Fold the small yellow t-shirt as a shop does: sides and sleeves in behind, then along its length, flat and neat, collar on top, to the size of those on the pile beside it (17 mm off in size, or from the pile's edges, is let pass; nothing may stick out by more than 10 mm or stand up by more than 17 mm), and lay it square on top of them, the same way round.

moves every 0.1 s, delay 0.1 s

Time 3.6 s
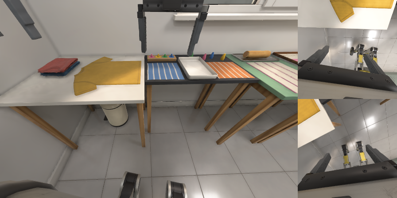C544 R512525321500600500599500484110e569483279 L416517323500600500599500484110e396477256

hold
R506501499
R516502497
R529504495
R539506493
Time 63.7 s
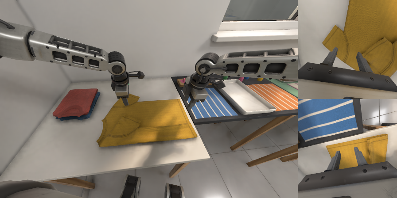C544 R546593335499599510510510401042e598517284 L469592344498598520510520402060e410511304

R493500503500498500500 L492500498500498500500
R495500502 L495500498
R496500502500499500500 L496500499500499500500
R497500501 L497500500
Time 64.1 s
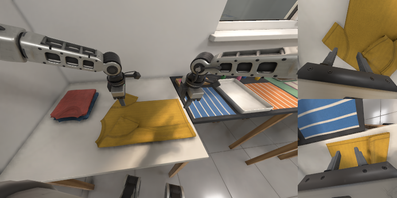C544 R543592337499599510513510401042e596517285 L466592343497598520513520403060e407511303

R498500501 L498500500
hold
hold
R500500501500500500490 L500500501500500500472
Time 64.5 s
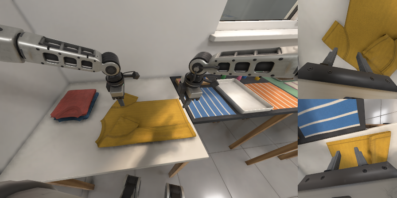C544 R543592337499599510513510401042e595518286 L466593343497598520513520403060e407511302

R500501505 L499501506499500500500
R499502509499500500500 L498502512498500500500
R499503512 L498503516497500500500
R499503513498500500500 L498504518497500499500
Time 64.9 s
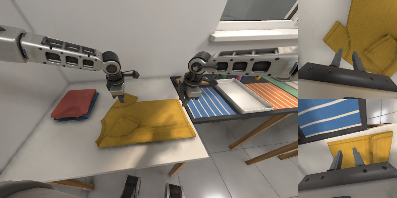C544 R542593340499600509513509401032e593519287 L465593346497598518513518402032e408513304

R499504514 L497505519497500499500
R499506515498500499500 L497505520497500499500
R499507515 L497506520496501500500
R499507514498500500500 L497507519496501500500
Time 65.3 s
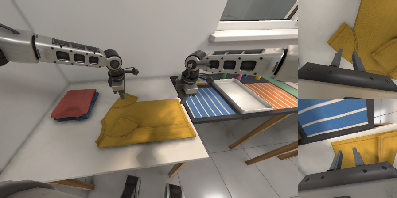C544 R542595346499600506513506401032e588522291 L464595355499599513513513402032e412516307

R499508513498500500500 L497508518496500500500
R499508513498500500500 L498509517496500499500
R499509511498500500500 L498510514496500499500
R500510510 L498510512496500500500
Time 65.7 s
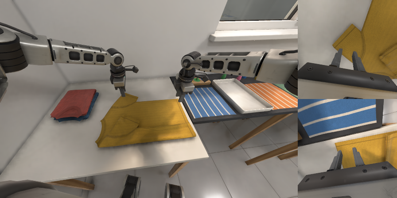C544 R542599352499600503513503401032e582526293 L463599362499600506512506401032e417521310

R500512508499500499500 L498511511497500500500
R500513507499500499500 L498513509498500500500e512507506
R500513505498500500500 L498513507498500500500
R500513504 L500512506
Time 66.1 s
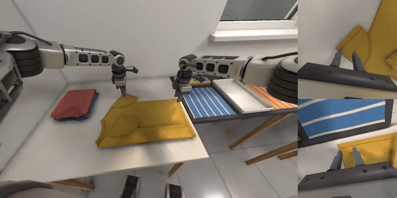C544 R541604355500600501513501401032e578530295 L462604366499600501512501401032e421524312

R500511502 L500511503
R500509501 L500510501500500499500
R500507500 L500507500
R500507500 L500506500
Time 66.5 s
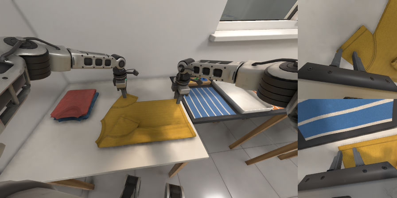C544 R541608356500600500513500401032e576533296 L462608368500600500512500401032e422527313

R500505501 L500504501
R500503501 L500503500
R500503500500500500497 L500503500
R500502500500500500509
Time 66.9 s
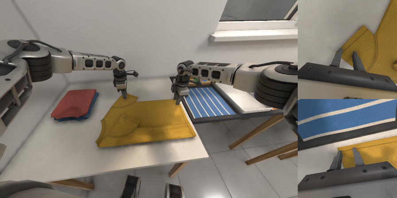C544 R541610356500600500513500401032e576534296 L462609368501600501513501401032e423528313

hold
hold
hold
hold
R500502500500500500490 L500503500499500501490
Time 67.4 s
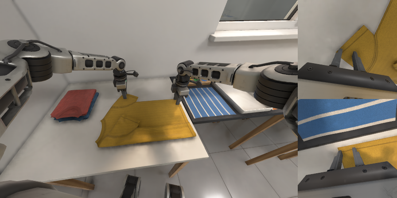C544 R541610356500600500513500401031e576534296 L462609368501600501513501401032e423528313

hold
L500503500500500500500
hold
hold
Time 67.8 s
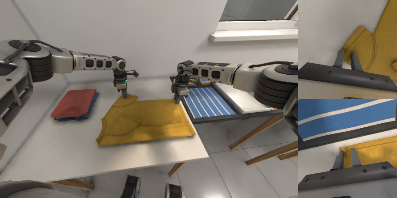C544 R541610356500600500513500401021e576534296 L462609368500600501513501401022e423528313

hold
R500502500500500500490 L499503499499500500490
hold
hold
hold
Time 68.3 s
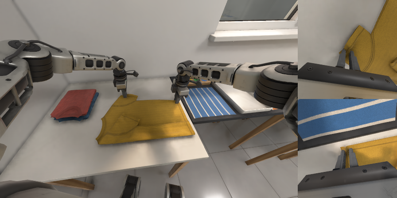C544 R541610356500600500513500401012e576534296 L462609368500600500513500401012e423528313

hold
hold
hold
R501502500500500500494 L500503500500500501494
R501502500500500500494 L500503500500500501494
hold
R500503500
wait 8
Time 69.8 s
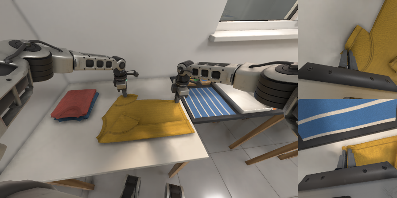C544 R541610356500600500513500401005e576534296 L462609368500600500513500401004e423528313

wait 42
R500501500 L500499499
L500494498
R500499501 L500490498
R500498501501501500500 L500488497
R500497501 L500488497501500500500
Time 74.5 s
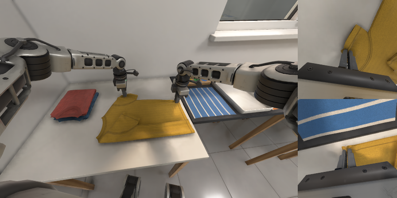C544 R541609356500600500513500401004e576533296 L462606367500600500513500401004e422526312

R501497500502500500500 L500487496
R501496500 L500485495
R500496500502500500500 L501485494
R499496500502500500500 L501485493501500500500e494487496
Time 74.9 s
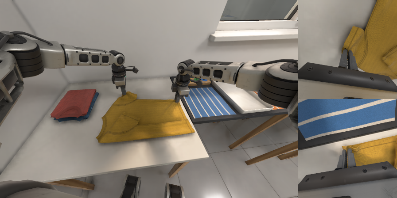C544 R541608356500600503513503401004e578532295 L462600365500600501512501401004e419522311

R500496500502500501500 L501486491
R501496500503500501500 L501486490501500500500
R500495499503500500500 L501486489501500500500
R500495498503500500500 L502487488501500500500
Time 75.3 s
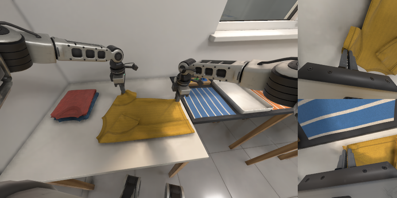C544 R541606356499600507513507401004e580530294 L462595361500600503513503401004e415518309

R500495498504500501500 L502487487501500500500
R501496498504500501500 L502488486501500500500
R500495497504500500500 L502488485502500500500
R500496497504500500500 L501490483502500500500
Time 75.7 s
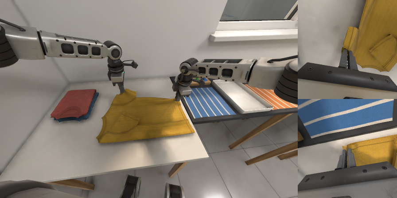C544 R542604355498599512513512402004e584528293 L463589355500600505513505401004e411514306

R501496496504500501500 L502491482502500500500e492489492
R501496496505500501500 L502493482
R501496496505500500500 L502494482502500501500
R501497496505500500500 L502495482
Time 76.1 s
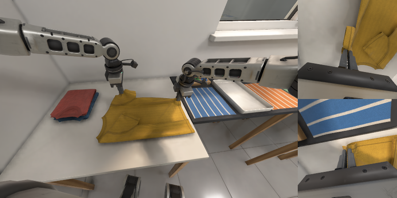C544 R542602353497598519513519403004e588525291 L464585348499600508513508401004e408510303

R500497495505500501500e508491495 L503496481502500500500
R501497495506500501500e509490494 L503498480502500500500
R500497494506500501500e510495494 L502499480502500500500
R501498494506500501500e510497494 L502501481502500500500
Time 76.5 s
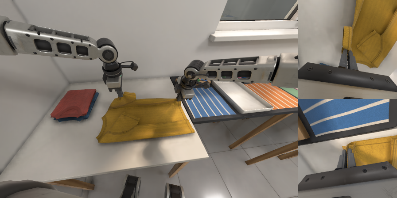C544 R542601351497596527512527405004e592522288 L465584340499599512513512401004e405508300

R501499494506500501500 L502502482502500501500
R501499495506500500500 L502504481502500501500
R500499494506500500500 L502505482503500500500
R501500494506500501500 L502506483503500500500
